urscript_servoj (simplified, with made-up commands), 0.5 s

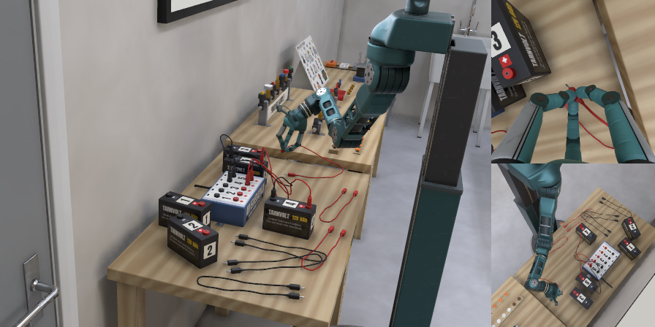R joints 62 34 74 57 -101 92, 430 -379 97, 31 1 -95, -76 -61 -25, 5, tips 0 -4 150, 12 7 152, -12 7 151. Torso joints 680. Base. Camera 19 1632 888, 25 -89 -39, -95 -30 6
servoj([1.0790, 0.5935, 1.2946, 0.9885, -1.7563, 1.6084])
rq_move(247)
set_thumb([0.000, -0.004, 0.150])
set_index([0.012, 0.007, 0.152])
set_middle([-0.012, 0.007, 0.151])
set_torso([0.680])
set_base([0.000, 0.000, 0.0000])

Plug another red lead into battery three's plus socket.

servoj([0.6715, 0.7945, 1.3892, 0.3476, -1.8964, 1.7800])
rq_move(255)
set_thumb([0.000, -0.003, 0.149])
set_index([-0.007, 0.002, 0.141])
set_middle([0.006, 0.002, 0.141])
set_base([0.000, 0.000, 0.0001])
